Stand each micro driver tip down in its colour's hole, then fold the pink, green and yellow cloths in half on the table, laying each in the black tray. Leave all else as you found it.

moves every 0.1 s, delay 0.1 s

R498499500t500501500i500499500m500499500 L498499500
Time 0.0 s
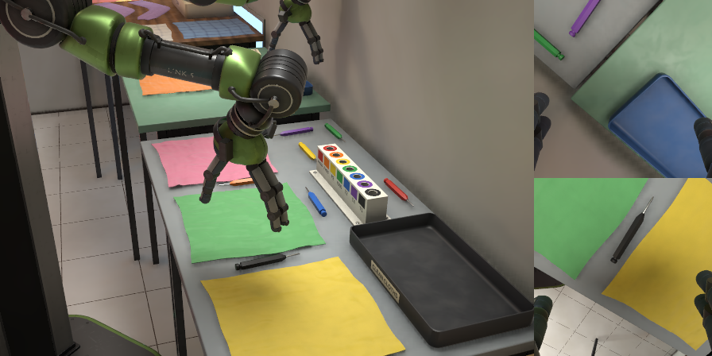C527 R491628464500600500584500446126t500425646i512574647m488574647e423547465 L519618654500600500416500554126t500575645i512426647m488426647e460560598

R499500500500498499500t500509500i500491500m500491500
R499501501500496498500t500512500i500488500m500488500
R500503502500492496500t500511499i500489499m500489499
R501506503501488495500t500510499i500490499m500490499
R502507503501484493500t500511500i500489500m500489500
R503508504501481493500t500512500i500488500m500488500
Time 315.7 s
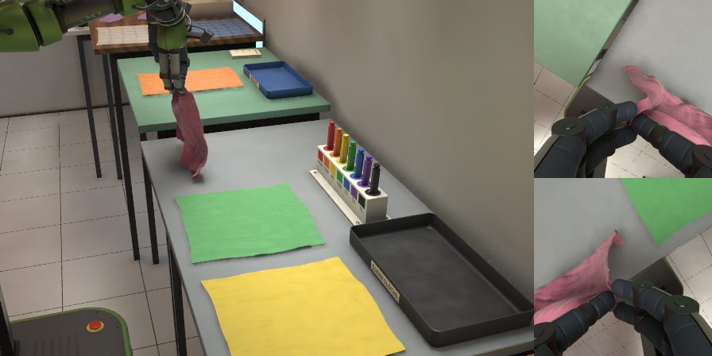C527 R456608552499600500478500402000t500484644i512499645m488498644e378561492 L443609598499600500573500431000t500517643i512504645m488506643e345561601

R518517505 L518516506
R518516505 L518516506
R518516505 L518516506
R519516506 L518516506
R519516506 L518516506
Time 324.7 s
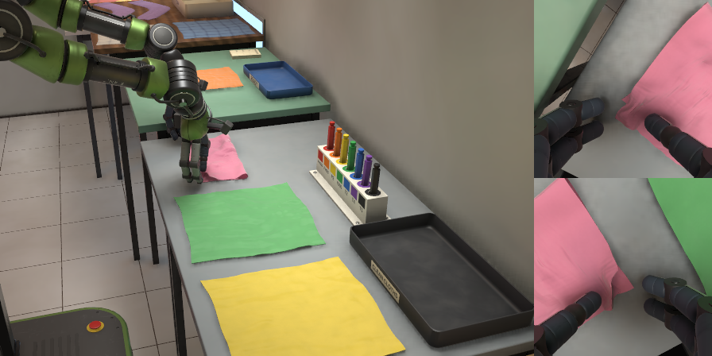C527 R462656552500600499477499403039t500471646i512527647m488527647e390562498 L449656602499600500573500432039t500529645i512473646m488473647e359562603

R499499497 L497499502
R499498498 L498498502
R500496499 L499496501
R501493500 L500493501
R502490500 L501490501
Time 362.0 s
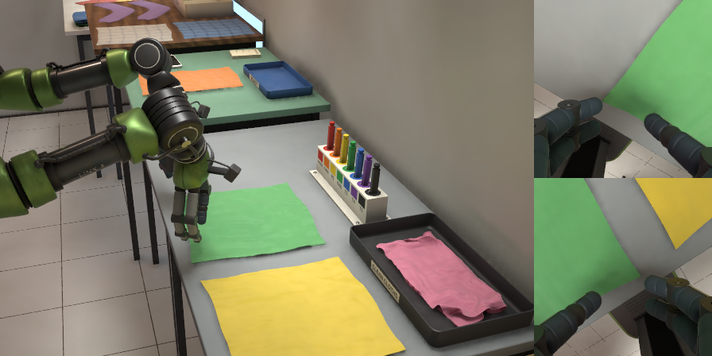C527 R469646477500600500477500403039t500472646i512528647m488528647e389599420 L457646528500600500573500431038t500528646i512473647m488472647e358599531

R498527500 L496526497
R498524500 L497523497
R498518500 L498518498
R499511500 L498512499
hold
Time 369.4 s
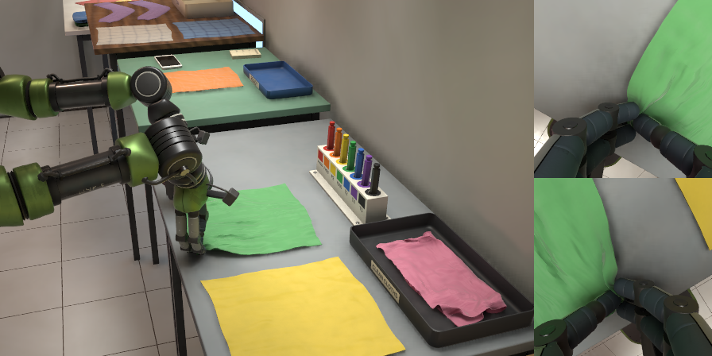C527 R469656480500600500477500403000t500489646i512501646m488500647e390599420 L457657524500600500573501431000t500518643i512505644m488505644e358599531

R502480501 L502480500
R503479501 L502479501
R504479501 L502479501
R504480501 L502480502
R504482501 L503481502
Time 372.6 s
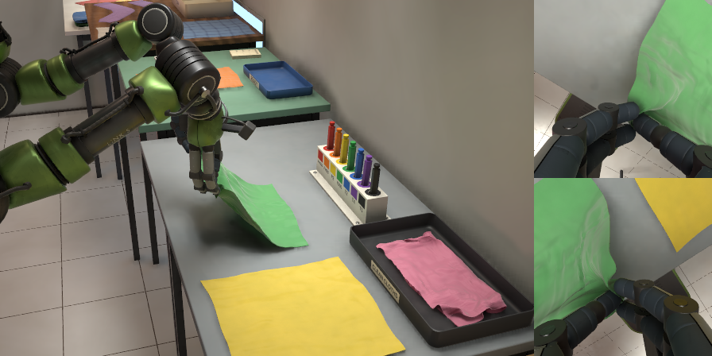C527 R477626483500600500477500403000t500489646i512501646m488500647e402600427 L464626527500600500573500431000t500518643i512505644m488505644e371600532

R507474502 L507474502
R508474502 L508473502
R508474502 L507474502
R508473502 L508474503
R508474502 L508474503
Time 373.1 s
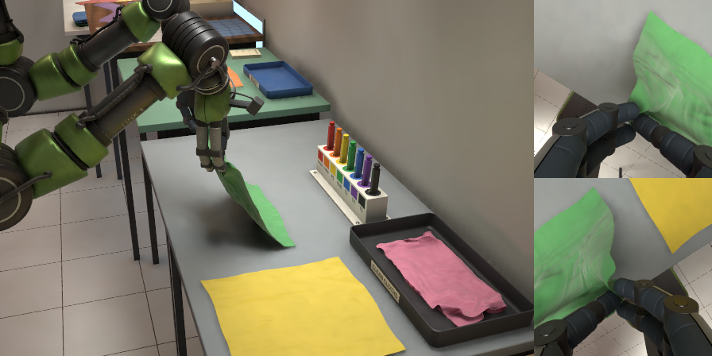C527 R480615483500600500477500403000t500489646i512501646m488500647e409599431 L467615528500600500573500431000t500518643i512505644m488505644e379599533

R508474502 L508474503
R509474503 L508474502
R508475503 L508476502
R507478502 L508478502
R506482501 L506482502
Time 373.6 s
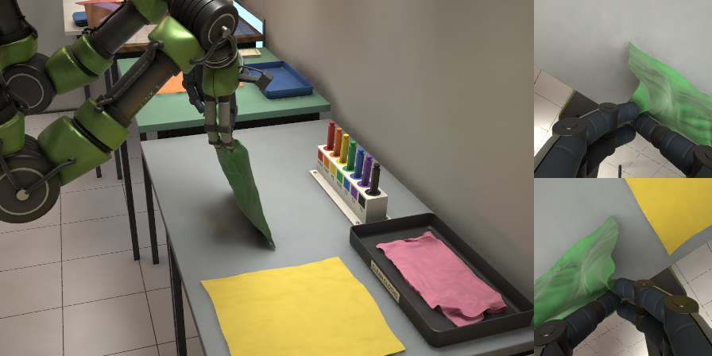C527 R484605485500600500477500403000t500489646i512501646m488500647e417598435 L471606529500600500573500431000t500518643i512505644m488505644e388598534

R504486501 L504486501
R502491501 L502491501
hold
L500498500500499499500
hold
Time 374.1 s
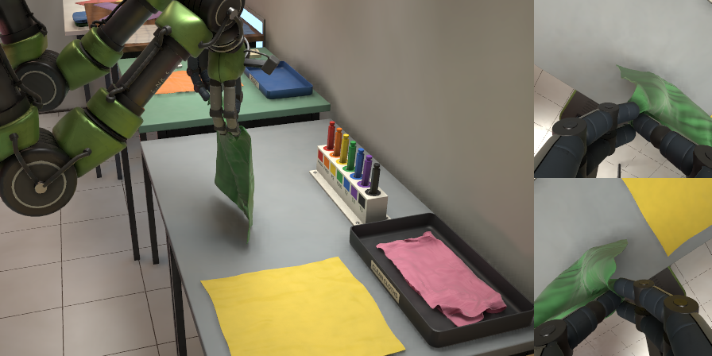C527 R485601485500600500477500403000t500489646i512501646m488500647e420597436 L473601530500600500573500431000t500518643i512505644m488505644e391597534

hold
R499499499 L499499499500500500500
hold
hold
hold
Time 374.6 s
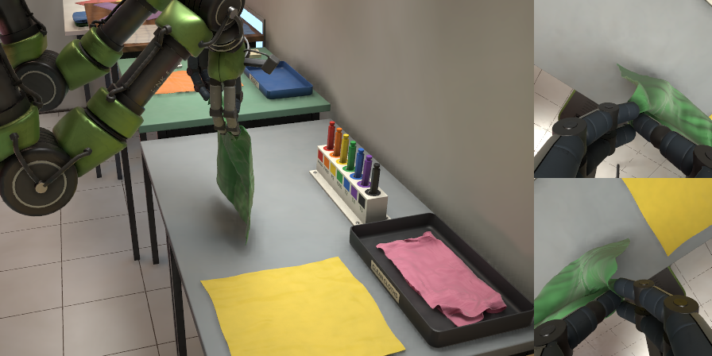C527 R485601485500600500477500403000t500489646i512501646m488500647e420597436 L473601529500600500573500432000t500518643i512505644m488505644e391597534

hold
hold
hold
hold
hold
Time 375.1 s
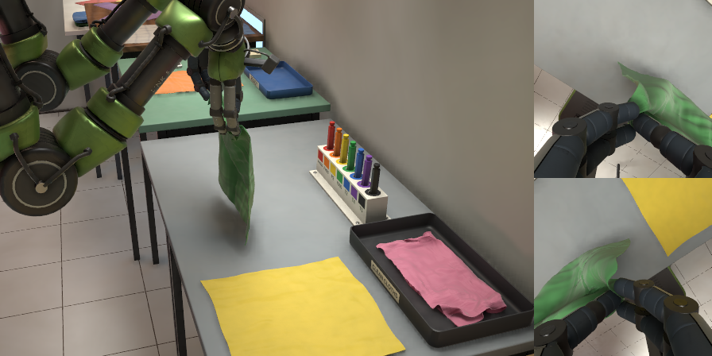C527 R485601485500600500477500403000t500489646i512501646m488500647e420597436 L473601529500600500573500432000t500518643i512505644m488505644e391597534

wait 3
R500503500 L500503500
R502506501500500499500 L502506501
R505510502 L504511502
R508513503 L507514503
R511516503 L510516503
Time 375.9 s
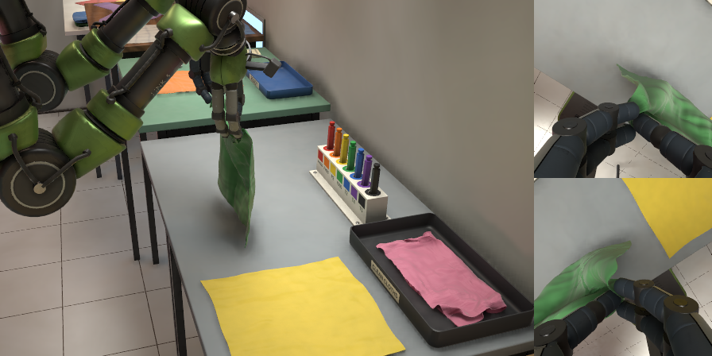C527 R487604486500600500477500403000t500489646i512501646m488500647e420597436 L474604530500600500573500432000t500518643i512505644m488505644e391597534

R514518504 L514518504
R516518504501500500500 L516518505
R517518505 L517518505
R518518505 L517517505
R518517505 L517517505
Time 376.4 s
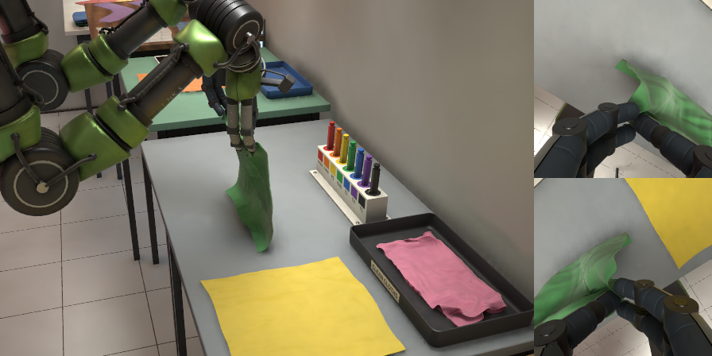C527 R493611488500600500477500403000t500489646i512501646m488500647e421597436 L481611532500600499573500432000t500518643i512505644m488505644e392597535

R518516505 L518516505
R518516505 L518516506
R518516505 L518516506
R519516506500500499500 L518516506
R519515506 L519516506
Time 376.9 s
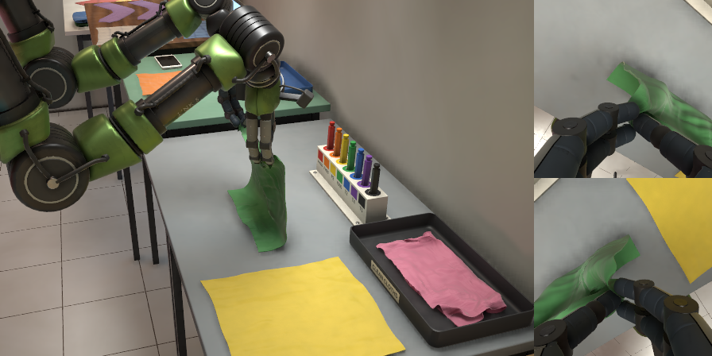C527 R501618490500600500477500403000t500489646i512501646m488500647e425596438 L488618534500600499573500432000t500518643i512505644m488505644e396596536

R519515506 L519516506
R519515505 L519515506
R519515505 L519515505
R520515505 L519515505
R519515506 L519515505
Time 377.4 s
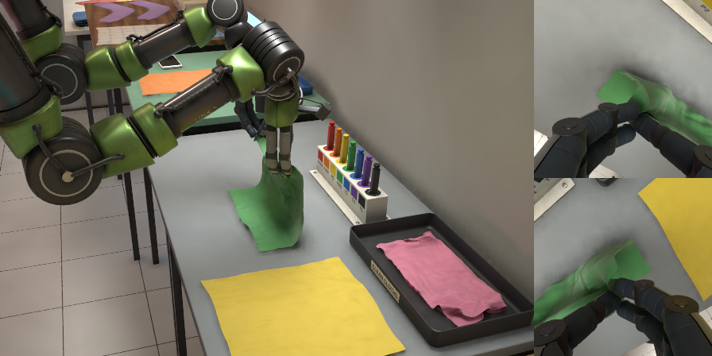C527 R509624492500600500477500403000t500489646i512501646m488500647e430594440 L496625536500600499573500432000t500518643i512505644m488505644e401594537

R520514506 L519515506
R519515506 L518515506
R520514506 L519514506
R519515505 L518515506501501500500
R518514505 L518514505
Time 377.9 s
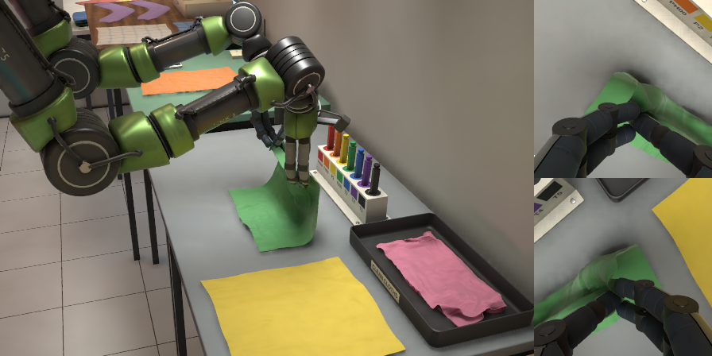C527 R517631495500600500477500403000t500489646i512501646m488500647e436592442 L504631539500600500573500432000t500518643i512505644m488505644e407592538

R516513504 L516513505
R514510504 L513510504
R510507503 L510507503
R506504501 L506504502
hold
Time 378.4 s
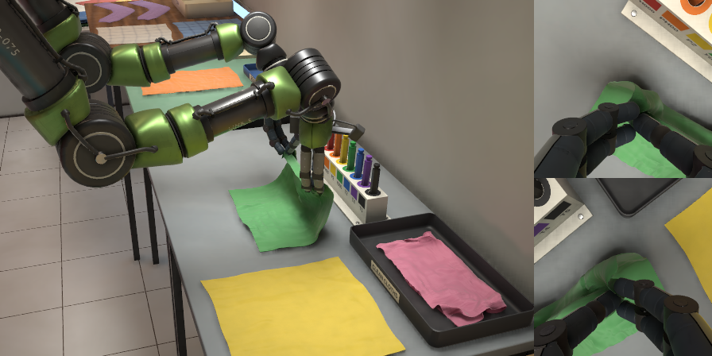C527 R523635496500600500477500403000t500489646i512501646m488500647e440590444 L510635541499600500573501431000t500518643i512505644m488505644e412589539

hold
R499499500
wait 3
R497501499 L496501499
R494502498 L494502498
R490504497 L490504497
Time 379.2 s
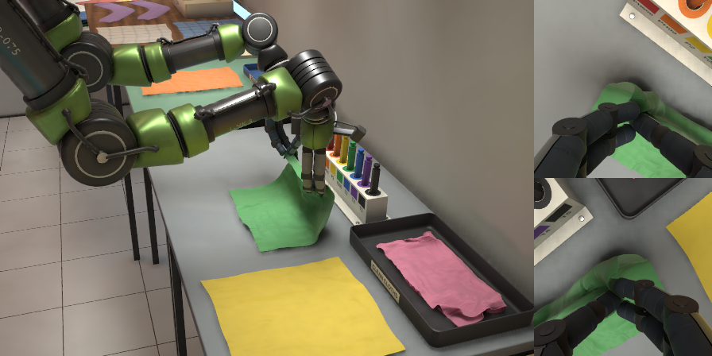C527 R523635496501600500477500403000t500489646i512501646m488500647e440590443 L509636541500600500573500431000t500518643i512505644m488505644e412589539

R487506496 L487506496
R484508495 L484508495
R482510494 L482510495
R482511494 L482510495
R481512494 L482511495
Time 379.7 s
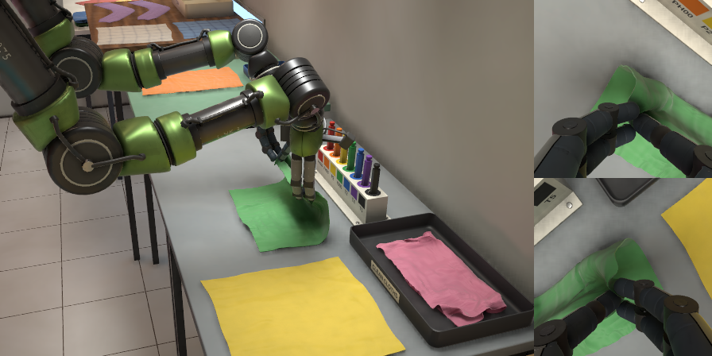C527 R517639494501600500477500403000t500489646i512501646m488500647e434593441 L504639539500600500573500431000t500518643i512505644m488505644e406592538

R482512494 L482511494
R481512494 L481512494
R482512494 L481512494
R481512495 L481512495
R482512495 L482512495
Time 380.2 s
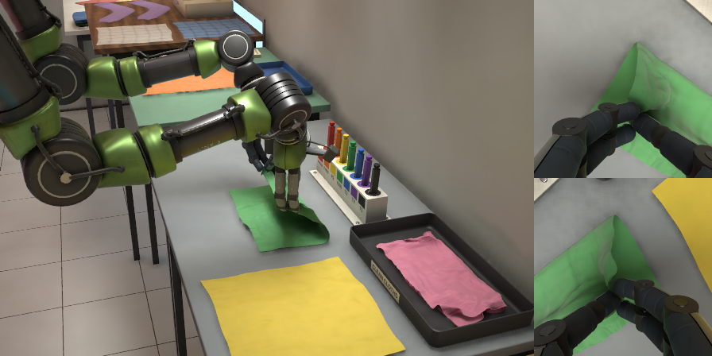C527 R510644492501600500477501403000t500489646i512501646m488500647e427595438 L497644537500600500573500431000t500518643i512505644m488505644e399595536

R482513495 L482513495499499500500
R482513494 L483513495
R482513494500500501500 L482513495
R482513494 L483513495
R483513495 L483513495
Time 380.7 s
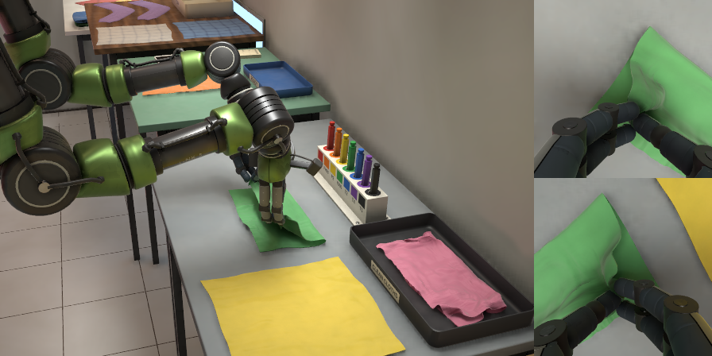C527 R503649490500600500477500403000t500489646i512501646m488500647e421597436 L490650535500600499573500432000t500518643i512505644m488505644e391597535

R484512495 L484512495
R485512495 L485512496
R488509496 L487510497
R490508497 L490508498
hold
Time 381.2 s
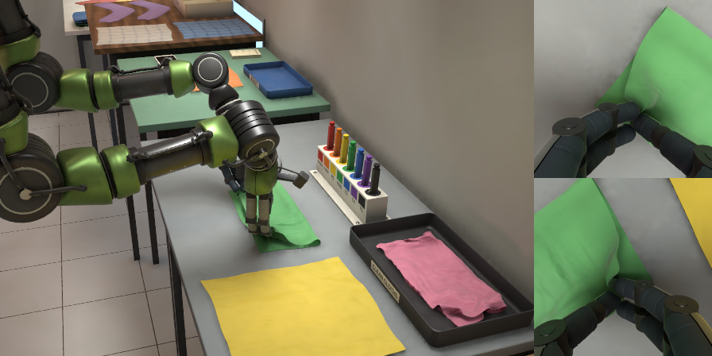C527 R498654488500600500477500403000t500489646i512501646m488500647e416598433 L485654533500600499573500432000t500518643i512505644m488505644e386598534

hold
hold
hold
R498499498t500514493i500490495m500490495 L498498500m500504498
R498498497t500507496i500498498m500499498 L497497501t500497499i500495500m500496500
R498497497t500493499i500514500m500515500 L497497502t500505501i500479503m500480502
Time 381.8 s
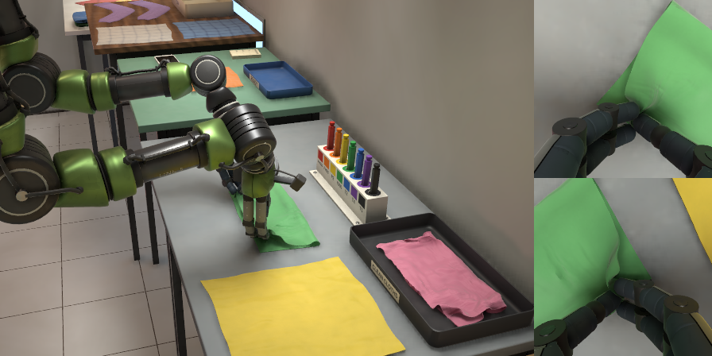C527 R497654488500600500477500403000t500489646i512501646m488501646e415598433 L484654533500600499573500432000t500518643i512505644m488504644e385598534

R498496497t500483500i500520500m500524500 L496497502t500510502i500474503m500474502
R499497497t500481500i500524500m500525500 L497497502t500511502i500477502m500477502
R499498496t500488500m500516500 L497498502i500483501m500482501
R499499496 L497499502
R498499496 L496500502
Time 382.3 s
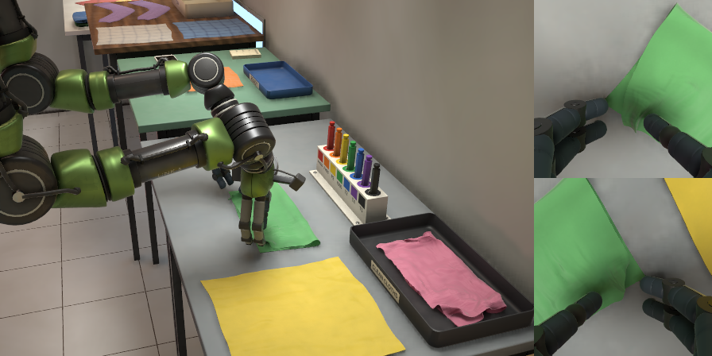C527 R497654487500600500477500403038t500471645i512526646m488527646e414599433 L483654534500600499573500432036t500528645i512475647m488475647e384598534

R498499497 L496499502
R499499497 L497499502
R500498498 L498497501
R500496498 L500496501
R501492500 L501493501
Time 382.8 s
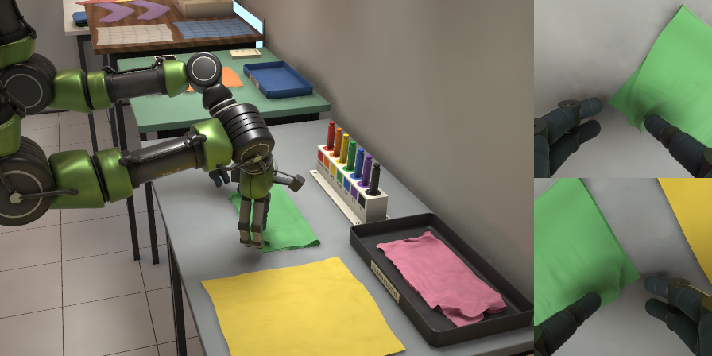C527 R497653486500600500477500403039t500471645i512528646m488527646e414599432 L482653535500600499573500432039t500528645i512473647m488472647e384599534

R502489500 L502490501
R503486501 L503486501
R504484501 L503484501
R504483501 L504483501
R503485501 L503484501
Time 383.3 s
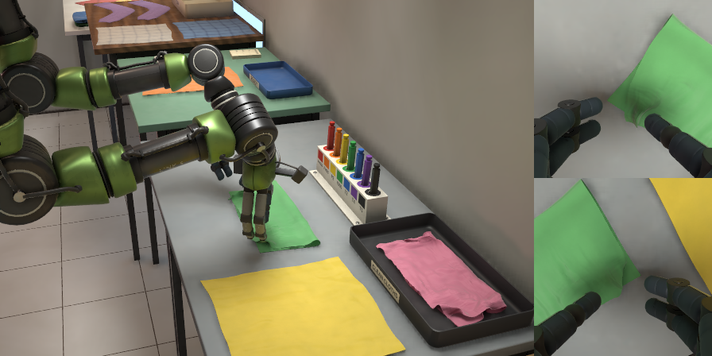C527 R498648486500600500477500403039t500471645i512528646m488527646e416598433 L483648535500600499573500432039t500528645i512473647m488472647e385598535

R502489501
L501494500
L500497500
hold
hold
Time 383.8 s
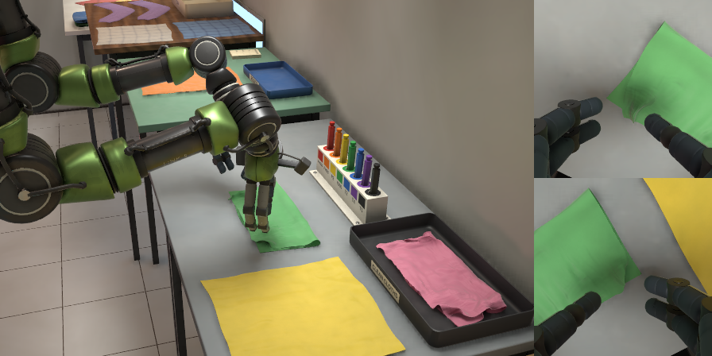C527 R499645486500600500477500403039t500471645i512528646m488527646e417598433 L484646536500600499573500432039t500528645i512473647m488472647e386598535

hold
R502499500500497500500 L502499500500503499500
R504498501500493500500 L504499501500507499500
R509498502500488500500 L508498502500512500500
R512498503500484499500 L511498502500517500500
R515498504500480500500 L514498503500521500500
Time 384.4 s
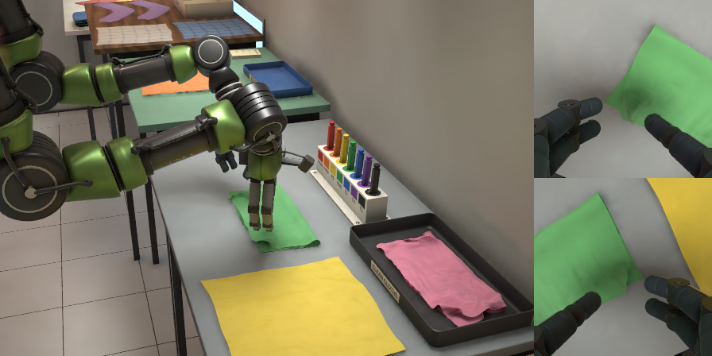C527 R501645487500600500487500401039t500471645i512528646m488527646e420597435 L486645536500600500565500424039t500528645i512473647m488472647e390597536

R516498505500477500500 L516498503500523500500
R517498505500475500500 L517498503500525500500
R518498504500474500500 L517498503500525500500
R518499504500474500500 L517498504500526500500
R519499504500475500500 L517499504500525500500
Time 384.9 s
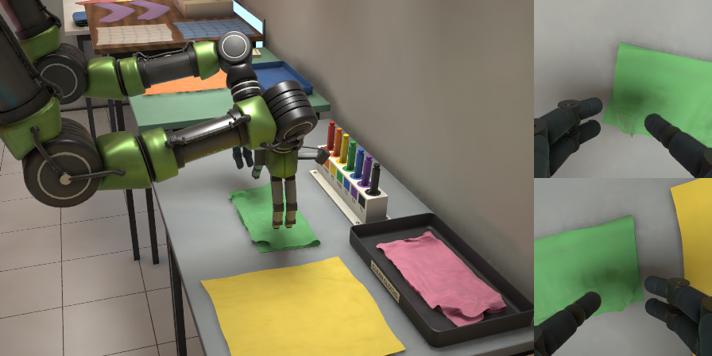C527 R509645489500600500521500402039t500471645i512528646m488527646e432594439 L493645538500600500537500407039t500528645i512473647m488472647e402594538

R518500505500475500500 L517500504500525499500
R518500505500475500500 L517500503500525499500
R518501505500474500500 L517501503500526500500
R518501505500475500500 L517501503500526500500
R517502504500476500500 L517501503500524500500
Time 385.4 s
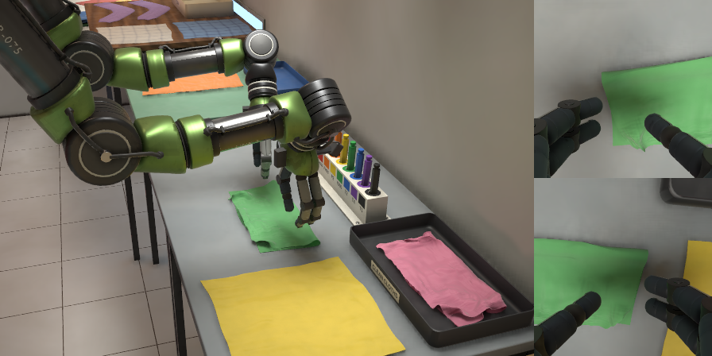C527 R516645491500600500553500415039t500471645i512528646m488527646e445587444 L501646539500600500502500400039t500528645i512473647m488472647e415588541

R515502504500478500500 L515501503500522500500
R512502503500482500500 L512501502500518500500
R509501503500486500500 L508501502500514500500
L504500501
hold
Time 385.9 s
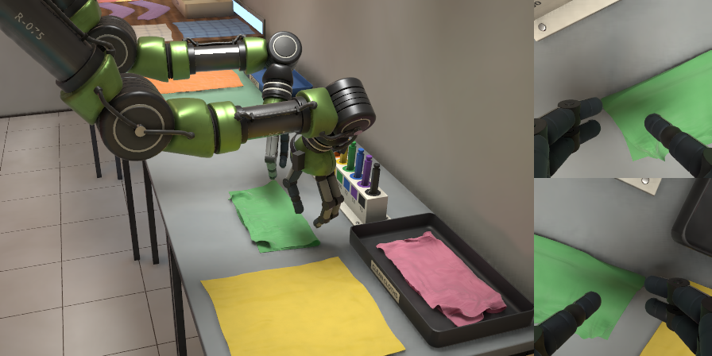C527 R522647492500600500572500431039t500471645i512528646m488527646e454581448 L506647540500600500478500402039t500528645i512473647m488472647e424581542

hold
hold
hold
R499502499 L499503500
R499506498 L498506500
R498510496 L497511501
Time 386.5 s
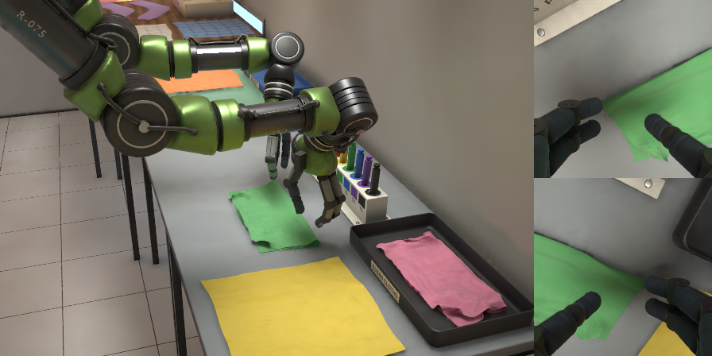C527 R522647492500600500573500431039t500471645i512528646m488527646e454580448 L506647540500600500477500403039t500528645i512473647m488472647e425581542

R497514495500500499500 L496515501
R496517495 L496517501
R496518496 L496518501501501499500
R497515497 L497515501
R498512498 L497513501
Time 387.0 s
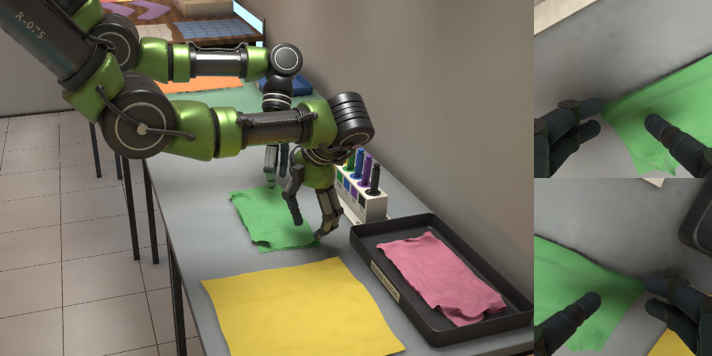C527 R521654491500600500573500431039t500471645i512528646m488527646e454581447 L505654541500600500477500403039t500528645i512473647m488472647e425581542

R499507499500499500500 L498507500500500500500
hold
hold
hold
L499499500
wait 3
R499500500 L499500500
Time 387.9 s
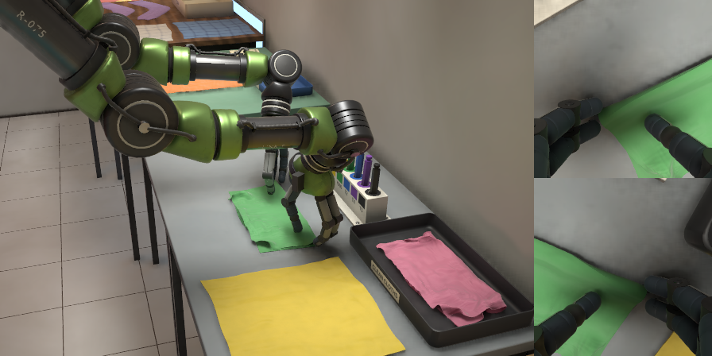C527 R521656490500600500573500432039t500471645i512528646m488527646e455580447 L505656541500600500477500403039t500528645i512473647m488472647e425581542

R499502500 L499501500
R499503500 L499502500
R498503499 L499502499
R498503499 L499503499
R499503499 L499503499
R499504500 L499503500
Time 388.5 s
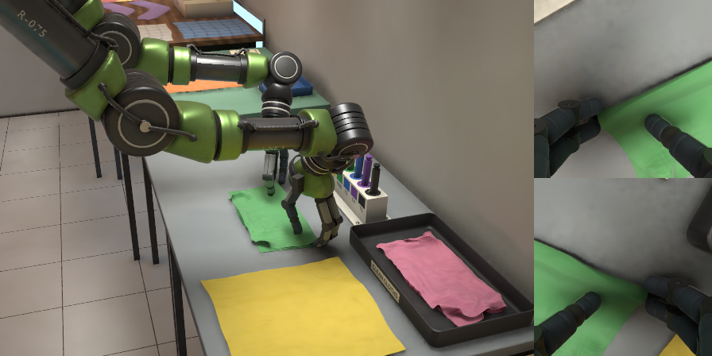C527 R521657490500600500573500432039t500471645i512528646m488527646e455580448 L505657541500600500477500403039t500528645i512473647m488472647e426580542

R499503500 L499502500
R499504501t500500501 L499502499t500500501
R499503502 L499502498
R498502502 L500502497i500499500
R498502503 L500502497t500501501
